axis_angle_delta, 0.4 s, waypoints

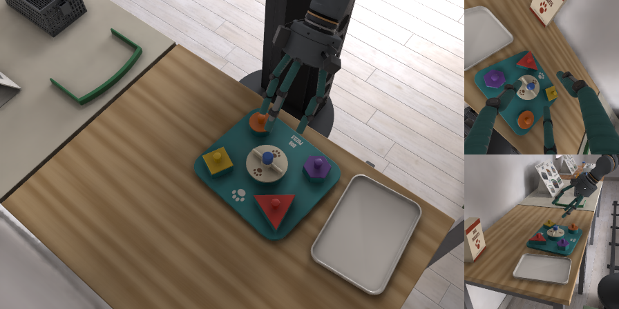R 446 262 182, 66 7 -74, 74 7 67, 88. Camera 894 525 996, -35 -31 -88, -63 78 -2

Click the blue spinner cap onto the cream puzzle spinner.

position: -0.3 0.0 1.0; rotation: 0.17 0.07 -0.98 0.4; gripper: 12.8
